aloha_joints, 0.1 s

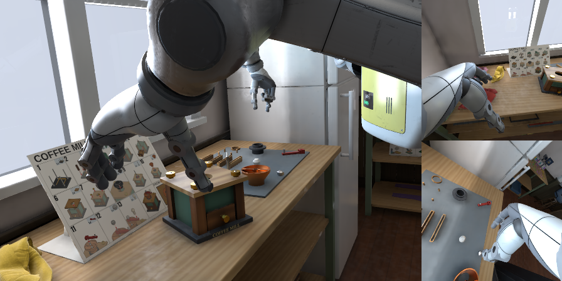R joints 21 126 -49 107 -72 79 -45, 313 -589 257, 13 25 -96, -74 -62 -27, 38, tips 13 14 134, 16 88 135, 7 47 80, -11 43 71. L joints 23 79 0 105 110 -68 12, 582 418 343, -9 -50 -86, -94 33 -10, 104, tips 9 10 133, 25 -112 135, 6 -113 135, -11 -113 131. Torso joints 751. Base. Camera 514 845 473, 0 -97 -23, -100 2 -8
[0.397, 1.383, 0.002, 1.826, 1.919, -1.178, 0.216, 1.00, 0.009, 0.010, 0.133, 0.025, -0.112, 0.135, 0.006, -0.113, 0.135, -0.011, -0.113, 0.131, 0.369, 2.191, -0.859, 1.866, -1.259, 1.386, -0.786, 0.36, 0.013, 0.014, 0.134, 0.016, 0.088, 0.135, 0.007, 0.047, 0.080, -0.011, 0.043, 0.071, 0.751, 0.000, 0.000, 0.000]

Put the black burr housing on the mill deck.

[0.397, 1.383, 0.002, 1.826, 1.919, -1.179, 0.216, 1.00, 0.009, 0.010, 0.133, 0.025, -0.112, 0.135, 0.007, -0.113, 0.135, -0.011, -0.113, 0.131, 0.327, 2.198, -0.792, 1.850, -1.394, 1.481, -0.775, 0.36, 0.013, 0.014, 0.133, 0.017, 0.088, 0.135, 0.007, 0.047, 0.080, -0.011, 0.043, 0.071, 0.751, 0.000, 0.000, 0.000]
